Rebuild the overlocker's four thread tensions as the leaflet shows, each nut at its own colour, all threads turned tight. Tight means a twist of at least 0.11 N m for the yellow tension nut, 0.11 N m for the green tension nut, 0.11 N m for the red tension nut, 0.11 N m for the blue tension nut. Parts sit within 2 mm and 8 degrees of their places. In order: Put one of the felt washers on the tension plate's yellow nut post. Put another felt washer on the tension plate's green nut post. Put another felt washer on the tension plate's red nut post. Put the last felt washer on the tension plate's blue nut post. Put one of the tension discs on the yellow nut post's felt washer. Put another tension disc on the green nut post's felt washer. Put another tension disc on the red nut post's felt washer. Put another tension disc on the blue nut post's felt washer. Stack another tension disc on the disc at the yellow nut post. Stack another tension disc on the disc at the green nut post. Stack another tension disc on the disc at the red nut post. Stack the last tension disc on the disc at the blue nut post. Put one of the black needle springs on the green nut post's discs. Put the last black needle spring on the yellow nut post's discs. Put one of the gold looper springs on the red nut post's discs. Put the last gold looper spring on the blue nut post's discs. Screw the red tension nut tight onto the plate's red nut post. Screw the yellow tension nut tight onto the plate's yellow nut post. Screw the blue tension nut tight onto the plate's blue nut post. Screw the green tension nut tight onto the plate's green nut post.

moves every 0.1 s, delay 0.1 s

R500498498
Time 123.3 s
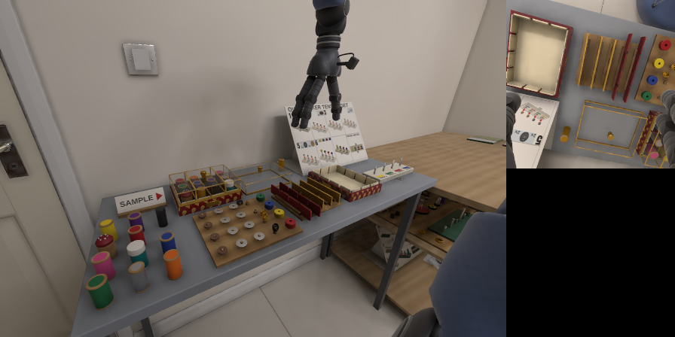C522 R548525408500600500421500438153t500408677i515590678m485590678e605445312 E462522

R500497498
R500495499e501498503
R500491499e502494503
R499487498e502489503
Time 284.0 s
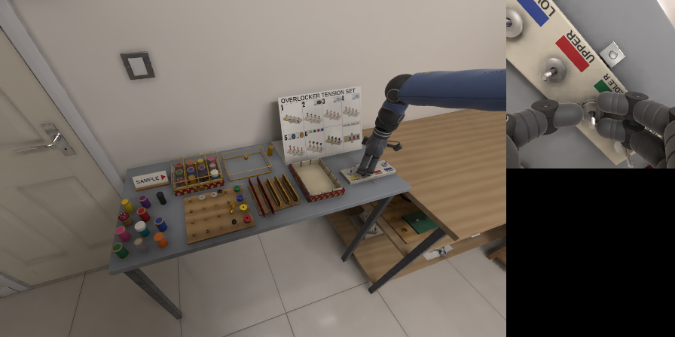C543 R617657414500600500454500411015t500480658i515516659m485518661e658529321 E504543

R498498499t500497500i500504500
Ri500503500
Ri500502500
Ri500502501
hold
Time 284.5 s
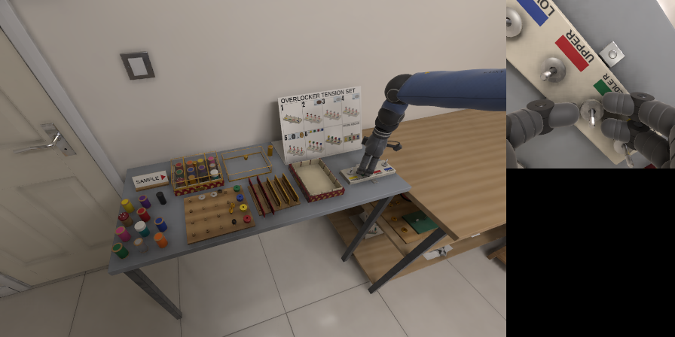C543 R617657414500600500454500411023t500477658i515522660m485522661e658529321 E504543

Rt500500501
R499497499m500500499
R499491499
R498484499
R492476498500502500500
R483472496500504500500
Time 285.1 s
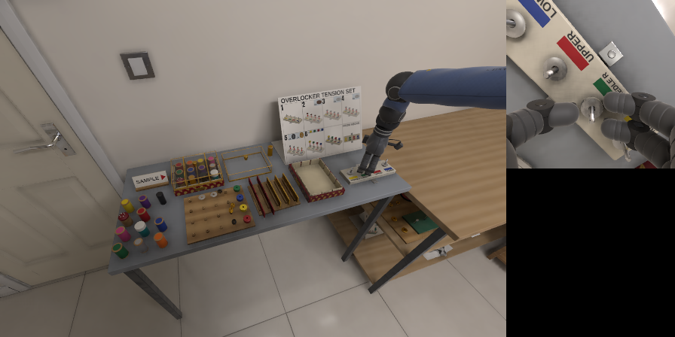C543 R617653414500600500454500411023t500477659i515522660m485522660e658527320 E504543

R467479493500506500500e492493507
R453490489500507500500e488496512
R446497488499508500500e485500516
R445498488499508500500e484501517
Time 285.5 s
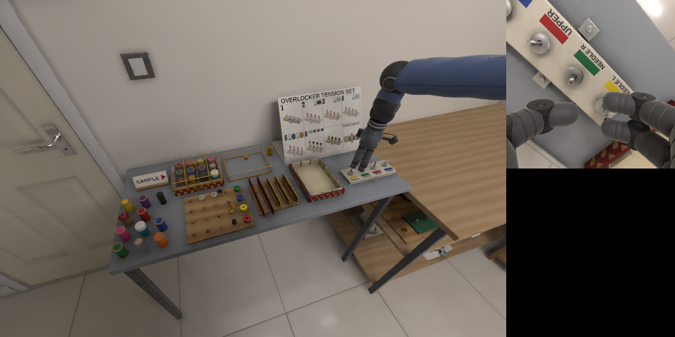C543 R602646411500600500446501416023t500477659i515522660m485522660e655524324 E504543

R445499488500508500500
R446499488500508500500
R445499487500508501500
R446498488499508501500e478501520
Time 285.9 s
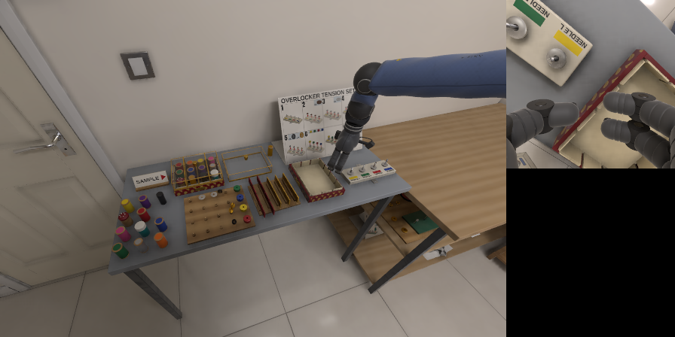C543 R580646406501600500437501423023t500477659i515522660m485522660e647525331 E504543

R445498488499508501500
R445498488500508500500
R446499487500508500500
R446499488500508501500e472504521
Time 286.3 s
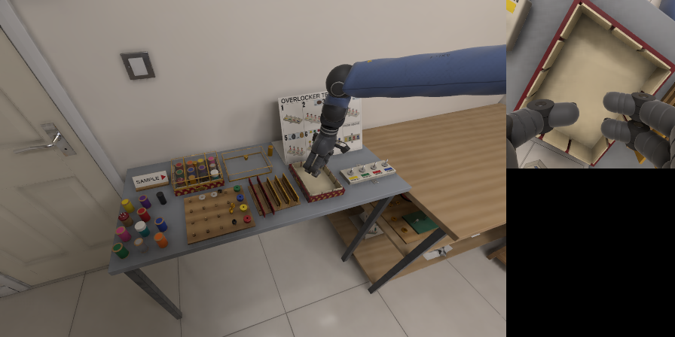C543 R558646401501600500428501431023t500477659i515522660m485522660e636525340 E504543

R445498488500507501500e466493521
R445498488500507501500e462485520
R446498488500508500500e462491520
R446499487499508500500e464501520
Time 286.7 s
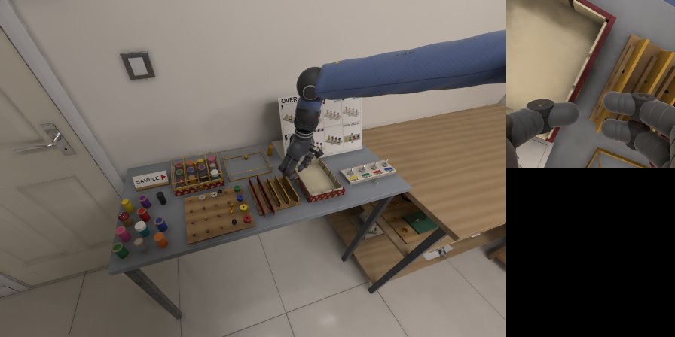C543 R535646397500600501420501439023t500477659i515522660m485522660e621520349 E504543

R447499487499508501500e465506519
R446499488500508501500e465507518
R446499488500508500500e462507518
R445498488500508500500e460507517
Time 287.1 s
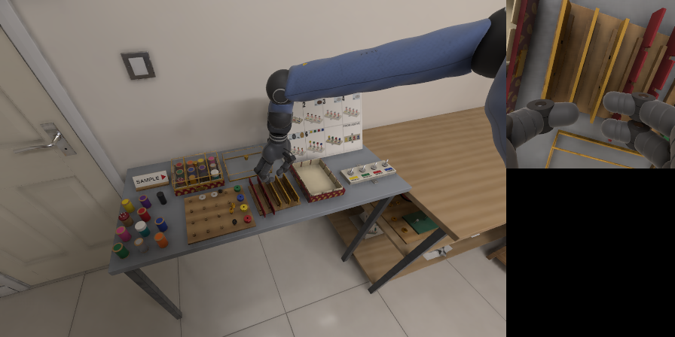C543 R513646392501600500414501449023t500477659i515522660m485522660e605522357 E504543

R445498488500508500500e460505515
R445499487500507501500e455495512
R446499487500507501500e450489510
R446498488500508500500e453493509
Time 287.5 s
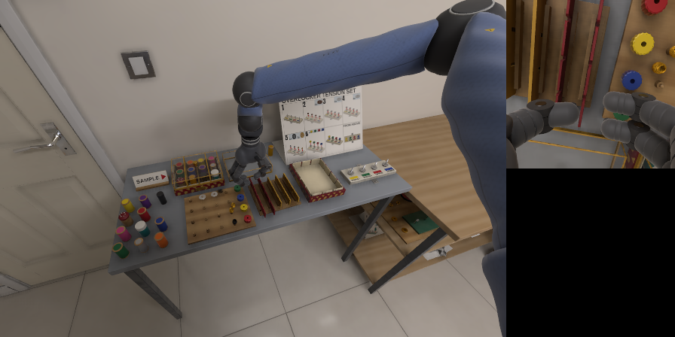C543 R491646387500600500409500459023t500477659i515522660m485522660e585520362 E504543

R446499488500508500500e454504509
R446499488500508501500e455509508
R446501488500508501500e455510507
R448503488500508500500
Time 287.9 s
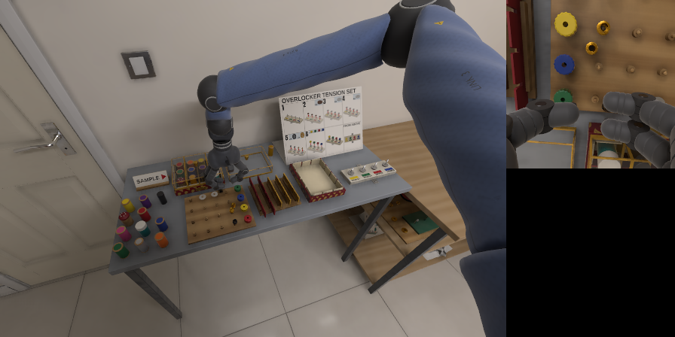C543 R469646382500600500404500470023t500477659i515522660m485522660e565521365 E504543

R453509489500508500500
R463513491500507500500
R477515494501506501500
R489514497501505501500
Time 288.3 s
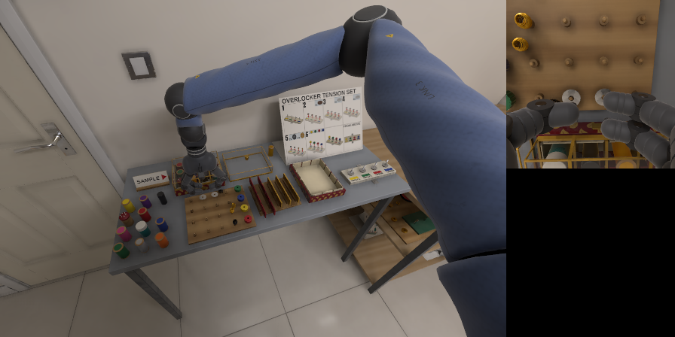C543 R451651378501600499402501481023t500477659i515522660m485522660e551528367 E504543

R497508499
hold
R499499499500500500500
R499499499
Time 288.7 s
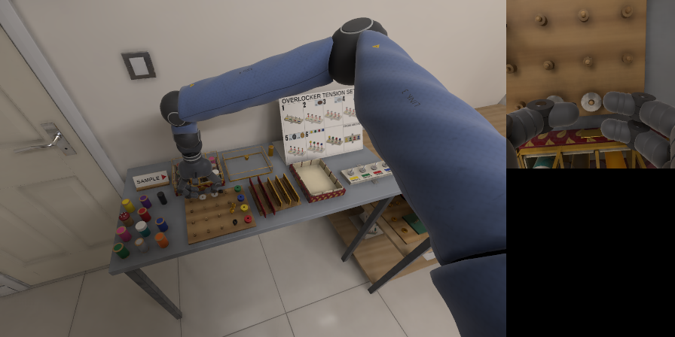C543 R449654378500600500401500485023t500477659i515522660m485522660e550530367 E504543

hold
R500502499
R500504500
R499505500
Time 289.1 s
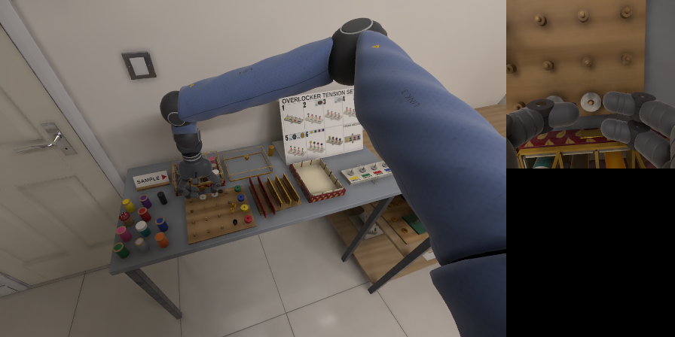C543 R450655378500600500401500485023t500477659i515522660m485522660e550531367 E504543

R499505499
R499505499
R499504499
R499504499e498502500
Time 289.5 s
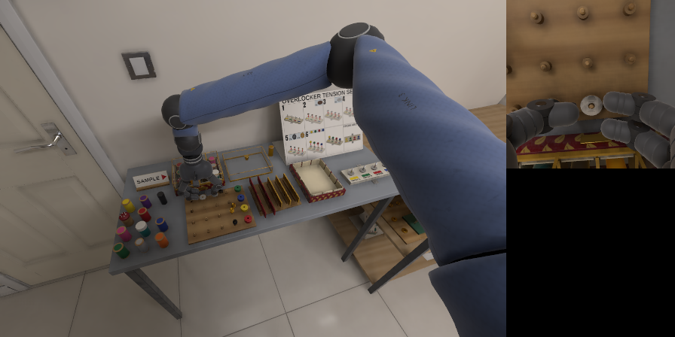C543 R449657378500600500401500485023t500477659i515522660m485522660e549532368 E504543

R499505499
R500505499
R499503499
R499501499
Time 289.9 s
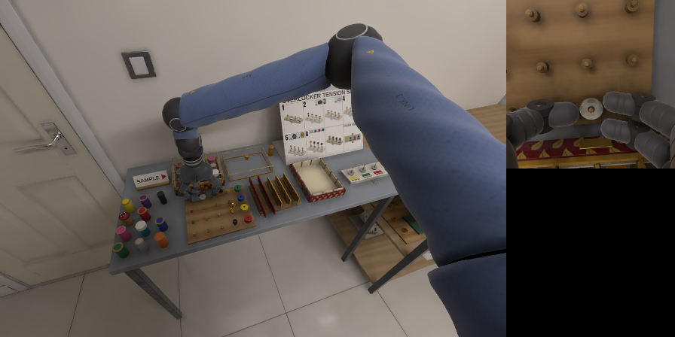C543 R450659378500600500401500485023t500477659i515522660m485522660e549533368 E504543

R499500499
hold
hold
Rt500505500i500495500m500495500
hold
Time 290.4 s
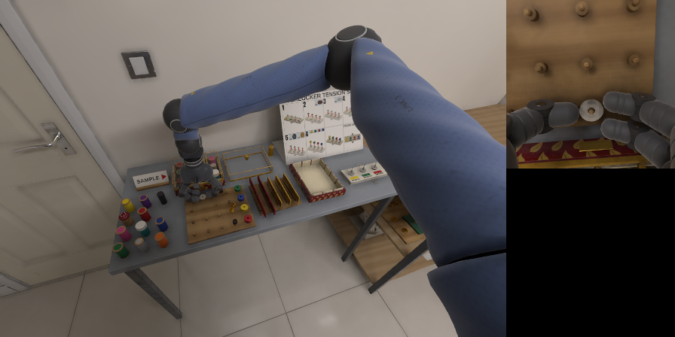C543 R449660378500600500401500485021t500478659i515521660m485521660e549533368 E504543

Ri500495500
Rt500503500i500495500m500495500
Rt500499500i500499500m500499500
Rt500501498i500499499m500499499
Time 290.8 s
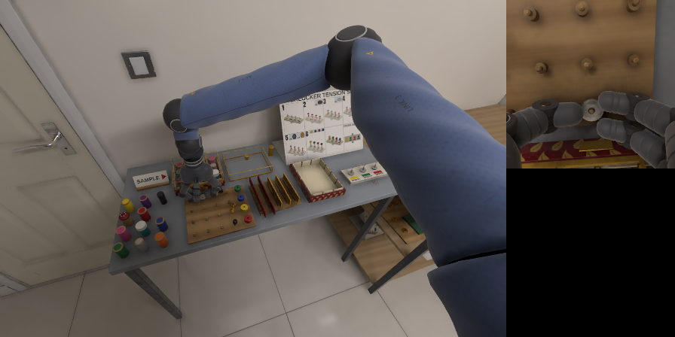C543 R449660378500600500401500485013t500481659i515516661m485517660e549533368 E504543

Rt500502498i500498499m500498499
Ri500498499
R499496499t500503499i500497499m500497499
R499489499
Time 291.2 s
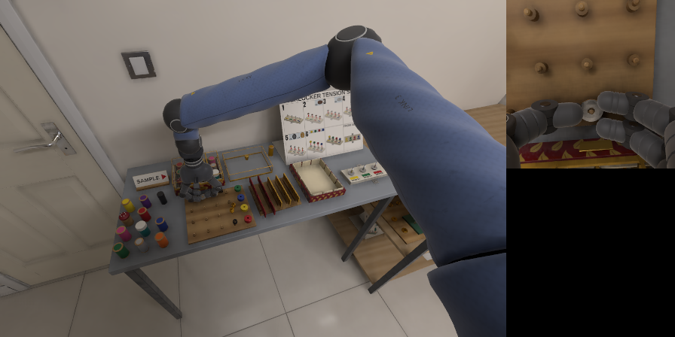C543 R449659378500600500401500485013t500481659i515516660m485517660e549533368 E504543

R502480500
R508471501500498500500
R520470504500495500500
R536477508500494500500t500502499i500499499m500498499e535479496
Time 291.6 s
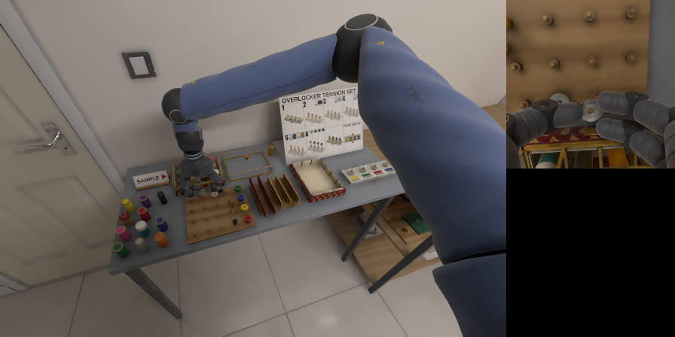C543 R454650379500600500402500481013t500481659i515516660m485517660e554526367 E504543

R547486510500493500500
R553493511500493500500
R554498511500492500500i500498499
R553499511499492499500e545495493
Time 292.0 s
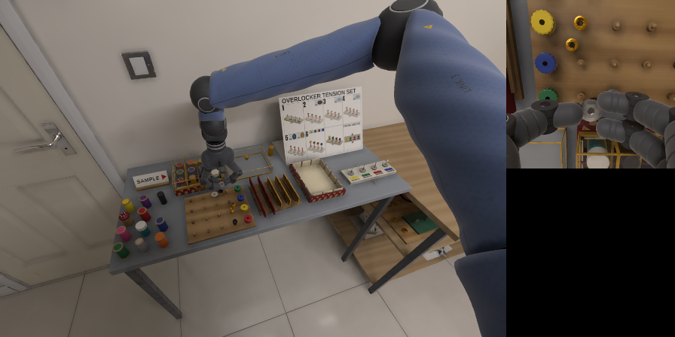C543 R474646384499600500404499471013t500481659i515516660m485517660e574521364 E504543

R552499511500493499500e543494491
R551499511500493499500t500503499e543496490
R552499511500493499500e543495488
R554499511500492499500e542496487
